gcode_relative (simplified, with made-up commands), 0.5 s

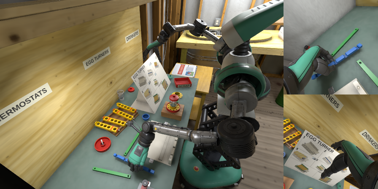R 525 8 349, 0 0 -100, 100 0 0, 96, tips 15 -12 123, 21 106 124, 4 106 125, -13 107 122, -28 104 102. L 415 572 46, 11 -3 -99, -15 -99 1, 10, tips 16 -32 124, 21 -58 125, 4 -56 125, -13 -55 121, -28 -53 109. Base. Camera 192 877 754, 36 -72 -60, -91 -40 -7

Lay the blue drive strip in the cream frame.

T2 G91 G1 X-21.2 Y-42.2 Z49.1 A0.2 B-0.1 C-18.4 S0.0
